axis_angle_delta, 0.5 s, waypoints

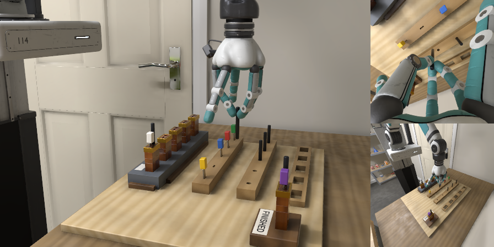R 587 117 165, 1 0 -100, 99 14 1, 2, tips 0 -8 146, 102 -33 138, 6 8 146, -6 8 147, -102 -33 138. Base. Camera 853 -639 343, -44 86 -25, 89 46 -1

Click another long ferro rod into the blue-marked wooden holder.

position: -11.4 -1.0 1.1; rotation: -0.37 0.65 0.67 0.8; gripper: 0.1; thumb: 0.0 1.7 -1.1; index: -0.2 0.1 0.2; middle: -0.9 -1.3 -0.9; ring: 1.0 -1.6 -1.1; little: 0.9 0.3 0.6
